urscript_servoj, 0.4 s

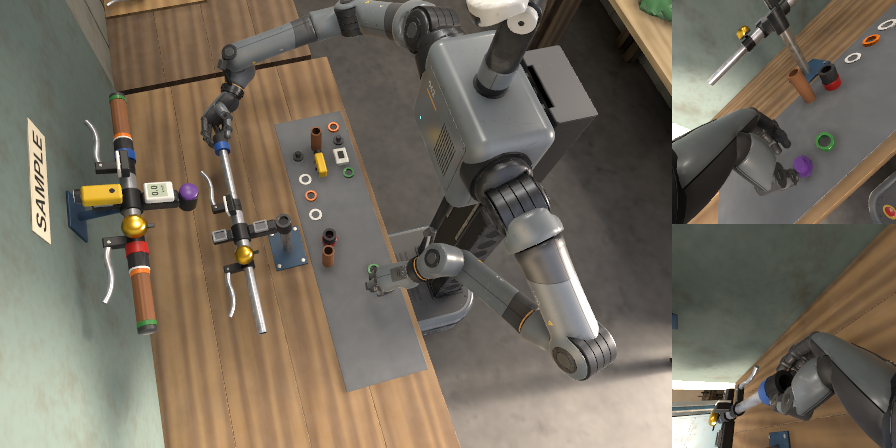R joints 20 56 -26 69 140 -53 20, 595 -289 1020, 0 100 -1, 87 -1 -49, 29, tips 17 21 123, 25 68 125, 6 67 124, -14 43 56. L joints -22 74 -60 137 -35 -52 88, 250 187 918, 0 1 -100, -99 14 0, 33, tips 17 -22 123, 26 -71 125, 6 -72 124, -13 -40 67. Torso joints 818. Base. Camera 521 539 2210, -13 -39 -91, -97 25 3
servoj([0.3432, 0.9838, -0.4501, 1.2078, 2.4365, -0.9274, 0.3533]) # right
rq_move(177) # right
set_thumb([0.017, 0.021, 0.123]) # right
set_index([0.025, 0.068, 0.125]) # right
set_middle([0.006, 0.067, 0.124]) # right
set_ring([-0.014, 0.043, 0.056]) # right
servoj([-0.3923, 1.2919, -1.0532, 2.3942, -0.6072, -0.9091, 1.5421]) # left
rq_move(168) # left
set_thumb([0.017, -0.022, 0.123]) # left
set_index([0.026, -0.071, 0.125]) # left
set_middle([0.006, -0.072, 0.124]) # left
set_ring([-0.013, -0.040, 0.067]) # left
set_torso([0.818])
set_base([0.000, 0.000, 0.0000])

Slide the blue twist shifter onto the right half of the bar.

servoj([0.3411, 0.9814, -0.4546, 1.2236, 2.4318, -0.9115, 0.3598]) # right
rq_move(218) # right
set_thumb([0.017, 0.038, 0.119]) # right
set_index([0.024, 0.058, 0.122]) # right
set_middle([0.006, 0.058, 0.121]) # right
set_ring([-0.013, 0.042, 0.056]) # right
rq_move(167) # left
set_index([0.025, -0.072, 0.125]) # left
set_base([0.000, 0.000, 0.0005])
